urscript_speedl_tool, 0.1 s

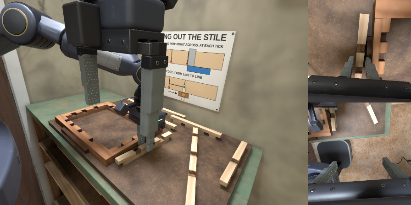R -47 83 191, 0 100 0, 76 0 -65, 110. L -13 295 401, 0 100 0, -69 1 73, 28. Base. Camera 341, 2 36 93, 100 -5 0

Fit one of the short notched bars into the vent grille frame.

speedl(in_tool([0.000, 0.000, 0.000, 0.00, 0.00, 0.00]), a=5) # right
rq_move(0) # right
speedl(in_tool([0.000, 0.000, 0.000, 0.00, 0.00, 0.00]), a=5) # left
rq_move(255) # left
set_base([0.000, 0.000, 0.00])
